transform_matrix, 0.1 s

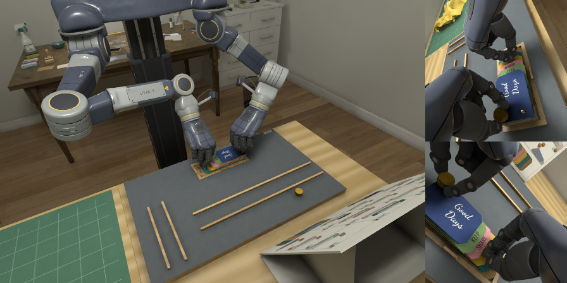R 411 3 45, 0 -10 -99, 99 14 -1, 0, tips 15 41 124, 23 48 125, 6 49 125, -10 43 58, -22 40 53. L 434 123 66, 0 -1 -100, -28 96 -1, 1, tips 4 -35 125, 27 -57 126, 7 -45 69, -10 -41 62, -22 -41 56. Base. Camera 955 -198 571, -73 31 -61, 44 90 -6
right matrix: -0.140 0.990 0.004 0.411 0.985 0.139 -0.102 0.003 -0.102 -0.010 -0.995 0.045; gripper: 0.000; thumb: 0.015 0.041 0.124; index: 0.023 0.048 0.125; middle: 0.006 0.049 0.125; ring: -0.010 0.043 0.058; little: -0.022 0.040 0.053
left matrix: -0.961 -0.275 0.002 0.434 -0.275 0.961 -0.007 0.123 0.000 -0.007 -1.000 0.066; gripper: 0.001; thumb: 0.004 -0.035 0.125; index: 0.027 -0.057 0.126; middle: 0.007 -0.045 0.069; ring: -0.010 -0.041 0.062; little: -0.022 -0.041 0.056
base: 0.000 0.000 0.000

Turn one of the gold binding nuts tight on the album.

right matrix: -0.143 0.990 -0.003 0.409 0.984 0.142 -0.109 0.002 -0.107 -0.018 -0.994 0.039; thumb: 0.016 0.047 0.122; index: 0.023 0.048 0.124; middle: 0.006 0.047 0.124; ring: -0.010 0.043 0.057; little: -0.022 0.041 0.053
left matrix: -0.962 -0.274 0.001 0.434 -0.274 0.962 -0.007 0.123 0.001 -0.007 -1.000 0.065; gripper: 0.003; thumb: -0.001 -0.034 0.125; index: 0.031 -0.059 0.126; little: -0.021 -0.041 0.055
